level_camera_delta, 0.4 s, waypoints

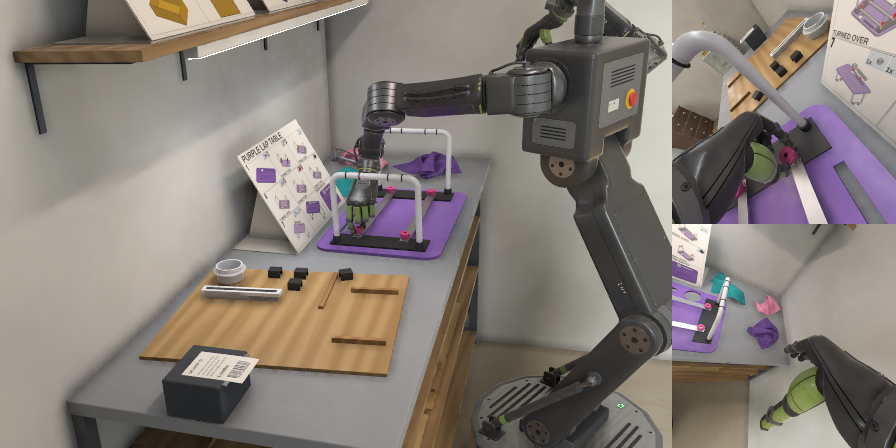R 582 332 2112, 1 100 -1, -70 1 72, 96, tips 15 -12 123, 21 106 124, 4 106 125, -13 107 122, -28 104 102. L 25 697 1752, 0 100 0, 32 0 95, 9, tips 5 -30 125, 24 -63 126, 7 -45 69, -10 -42 62, -21 -40 56. Base. Camera 742, -2 36 93, 100 5 0

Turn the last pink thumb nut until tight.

R500500500t500500500i500500500r500500500 L500500499500500500495t493498500i508503500m500500499r500500499l500500499 B500500500
